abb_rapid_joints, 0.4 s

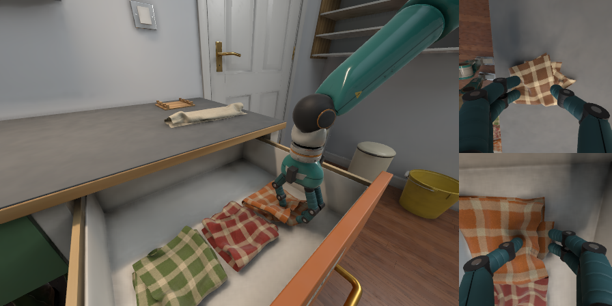R joints 68 90 -92 124 -120 49 63, 306 -362 29, -2 0 -100, -100 0 2, 37, tips 0 -28 145, 12 27 146, -12 26 147. L joints 112 66 -85 83 -79 84 42, 583 253 283, 1 0 -100, 100 3 1, 44, tips 0 31 146, 12 -30 147, -12 -30 147. Torso joints 408. Base. Head -38 28. Camera 171 -56 342, 69 -54 -47, -62 -79 0
T_ROB_R: MoveAbsJ [68.0,90.3,-92.1,124.4,-120.2,48.7,62.9], vmax, fine, tool0;
T_ROB_R: g_MoveTo 37.1;
T_ROB_R: Set_thumb [0.0,-27.6,145.2];
T_ROB_R: Set_index [11.5,26.7,146.4];
T_ROB_R: Set_middle [-11.5,26.5,146.5];
T_ROB_L: MoveAbsJ [111.8,66.3,-85.0,83.1,-79.3,83.8,41.9], vmax, fine, tool0;
T_ROB_L: g_MoveTo 43.9;
T_ROB_L: Set_thumb [0.0,30.7,145.5];
T_ROB_L: Set_index [11.5,-30.1,146.8];
T_ROB_L: Set_middle [-11.5,-30.5,146.9];
Set_torso [407.5];
Set_base [0.0,0.0,0.0];
Set_head [-38.0,28.1];

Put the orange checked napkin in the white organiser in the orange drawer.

T_ROB_R: MoveAbsJ [70.1,94.5,-90.3,128.6,-116.7,51.2,61.3], vmax, fine, tool0;
T_ROB_R: g_MoveTo 37.8;
T_ROB_R: Set_thumb [0.0,-28.0,145.2];
T_ROB_R: Set_index [11.5,27.1,146.4];
T_ROB_R: Set_middle [-11.5,26.9,146.5];
T_ROB_L: g_MoveTo 43.6;
T_ROB_L: Set_thumb [0.0,31.0,145.6];
T_ROB_L: Set_index [11.5,-30.0,146.9];
T_ROB_L: Set_middle [-11.5,-30.3,147.0];
